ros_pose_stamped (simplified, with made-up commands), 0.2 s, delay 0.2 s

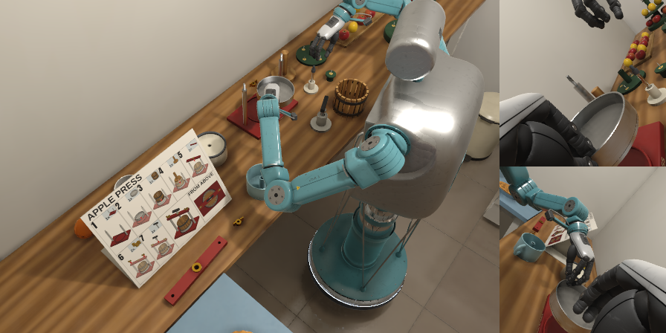R 403 -218 256, 5 23 -97, 42 88 23, 34, tips 15 22 125, 21 71 125, 4 71 125. L 493 -7 156, 18 -36 -92, -41 82 -40, 0, tips 13 -40 124, 21 -50 126, 4 -55 125. Base. Camera 17 974 1221, 31 -52 -80, -87 -49 -2
right_pose: {position: {x: 0.4033, y: -0.2181, z: 0.2561}, orientation: {x: 0.219, y: 0.968, z: 0.120, w: 0.001}}
right_gripper: {position: 0.0340}
right_thumb: {thumb_x: 0.0152, thumb_y: 0.0221, thumb_z: 0.1250}
right_index: {index_x: 0.0211, index_y: 0.0708, index_z: 0.1252}
right_middle: {middle_x: 0.0042, middle_y: 0.0714, middle_z: 0.1249}
left_pose: {position: {x: 0.4929, y: -0.0066, z: 0.1557}, orientation: {x: -0.224, y: 0.953, z: -0.199, w: 0.049}}
left_gripper: {position: 0.0000}
left_thumb: {thumb_x: 0.0133, thumb_y: -0.0402, thumb_z: 0.1244}
left_index: {index_x: 0.0207, index_y: -0.0504, index_z: 0.1256}
left_middle: {middle_x: 0.0040, middle_y: -0.0546, middle_z: 0.1253}
base: {forward: 0.0000, left: 0.0000, turn_left: 0.000}

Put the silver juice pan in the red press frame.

right_pose: {position: {x: 0.3616, y: -0.2644, z: 0.2316}, orientation: {x: 0.065, y: 0.987, z: 0.144, w: -0.003}}
right_gripper: {position: 0.0342}
right_thumb: {thumb_x: 0.0152, thumb_y: 0.0223, thumb_z: 0.1239}
right_index: {index_x: 0.0210, index_y: 0.0711, index_z: 0.1251}
right_middle: {middle_x: 0.0042, middle_y: 0.0717, middle_z: 0.1249}
left_pose: {position: {x: 0.5153, y: -0.0330, z: 0.0914}, orientation: {x: -0.364, y: 0.908, z: -0.193, w: 0.078}}
left_thumb: {thumb_x: 0.0233, thumb_y: -0.0762, thumb_z: 0.1044}
left_index: {index_x: 0.0188, index_y: -0.0270, index_z: 0.1135}
left_middle: {middle_x: 0.0052, middle_y: -0.0425, middle_z: 0.1190}
